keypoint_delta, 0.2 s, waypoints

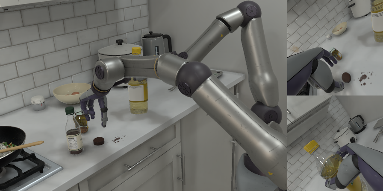R -52 400 1307, -98 21 0, 0 0 100, 70, tips 16 7 137, 26 93 138, 6 94 138, -16 94 134. L -205 496 1096, -3 100 3, 69 4 -72, 64, tips 17 -12 137, 26 -92 138, 5 -92 138, -11 -31 88. Camera 1505, -2 35 94, 100 7 0

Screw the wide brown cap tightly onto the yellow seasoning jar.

R473498538499500524504500494t505535495i501482498m499488498r497495500 L492531510513497493504503497t500500500i500500500m500500500r500500500
